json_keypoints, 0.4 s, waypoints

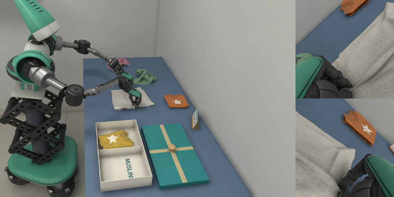R 658 -175 27, 0 0 -100, 99 10 0, 0, tips 13 37 125, 21 49 125, 8 53 126, -12 47 122, -27 49 110. L 639 43 25, 0 0 -100, -100 1 0, 0, tips 15 -40 125, 21 -52 126, 2 -48 125, -12 -47 122, -28 -50 110. Base. Camera 384 -1653 990, 20 83 -52, 98 -20 7
{"right": {"points": [657.1, -174.8, 146.7, 647.7, -175.9, 26.7, 667.6, -173.8, 26.7], "thumb": [13.1, 37.1, 124.6], "index": [21.2, 49.5, 125.4], "middle": [8.4, 52.6, 126.1], "ring": [-12.4, 47.4, 122.1], "little": [-27.2, 49.1, 109.5]}, "left": {"points": [638.8, 43.4, 144.6, 628.7, 43.4, 24.6, 648.7, 43.3, 24.6], "thumb": [14.6, -39.8, 125.0], "index": [21.4, -52.3, 126.3], "middle": [2.1, -48.1, 124.5], "ring": [-12.4, -47.1, 122.0], "little": [-27.9, -49.5, 109.5]}, "base": [0.0, 0.0, 0.000]}

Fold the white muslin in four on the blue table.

{"right": {"points": [667.8, -174.9, 185.5, 657.3, -176.3, 65.6, 677.2, -174.0, 65.5], "thumb": [21.2, 79.9, 100.2], "index": [17.8, 26.3, 113.7], "middle": [4.7, 38.4, 118.8], "ring": [-12.4, 48.1, 122.0], "little": [-27.1, 49.0, 109.5]}, "left": {"points": [653.4, 45.5, 182.5, 642.5, 45.5, 62.6, 662.5, 45.7, 62.4], "thumb": [20.5, -83.2, 99.8], "index": [18.4, -25.8, 113.1], "middle": [5.1, -37.7, 119.3], "ring": [-12.4, -47.2, 122.0], "little": [-27.8, -49.5, 109.5]}, "base": [0.0, 0.1, 0.000]}
